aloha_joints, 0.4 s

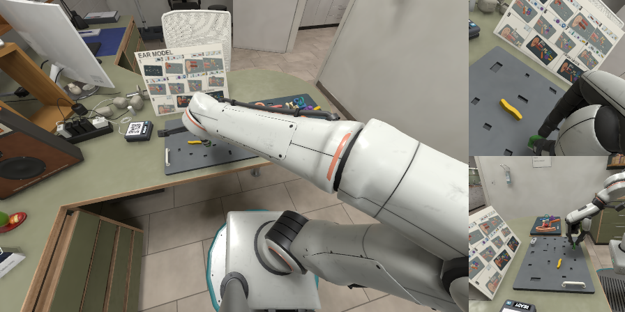R joints -45 -20 132 -47 45 45, 421 268 114, 6 1 -100, 98 18 6, 0, tips 22 54 176, 23 78 178, 9 62 93, -14 58 82, -30 58 75. Torso joints 297. Camera 11 157 602, 56 0 -83, 0 -100 0
[-0.784, -0.354, 2.304, -0.825, 0.788, 0.789, 0.00, 0.022, 0.054, 0.176, 0.023, 0.078, 0.178, 0.009, 0.062, 0.093, -0.014, 0.058, 0.082, -0.030, 0.058, 0.075, 0.297]

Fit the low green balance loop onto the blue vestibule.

[-0.501, -0.396, 2.244, -0.547, 0.755, 0.343, 0.00, 0.023, 0.063, 0.173, 0.025, 0.070, 0.175, 0.009, 0.064, 0.089, -0.015, 0.060, 0.080, -0.031, 0.059, 0.072, 0.297]
